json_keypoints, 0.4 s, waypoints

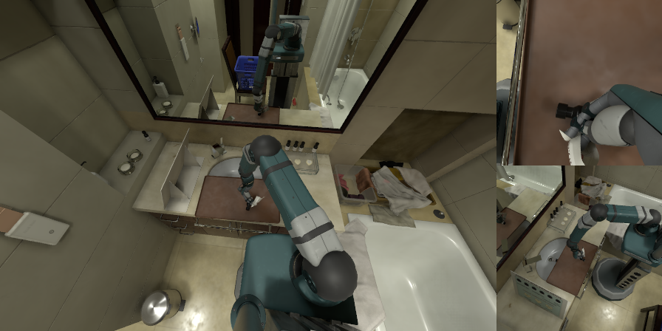R 388 207 832, -52 -60 -60, 28 55 -79, 0, tips 14 68 115, 23 50 122, 4 47 121. Base. Head 8 55. Camera 11 183 1755, 57 8 -82, 14 -99 0
{"arm": {"points": [450.7, 279.3, 904.2, 385.5, 201.4, 839.5, 391.1, 212.3, 823.8], "thumb": [14.4, 68.2, 115.4], "index": [23.1, 50.3, 121.9], "middle": [4.0, 47.4, 120.7]}, "base": [0.0, 0.0, 0.000], "head": [0.140, 0.959]}

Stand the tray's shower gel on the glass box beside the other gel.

{"arm": {"points": [448.4, 278.8, 900.5, 387.8, 196.8, 836.5, 392.2, 208.3, 820.7], "thumb": [18.9, 82.1, 105.7], "index": [20.0, 38.5, 115.9], "middle": [4.3, 46.2, 119.5]}, "base": [0.1, 0.0, 0.000], "head": [0.140, 0.957]}
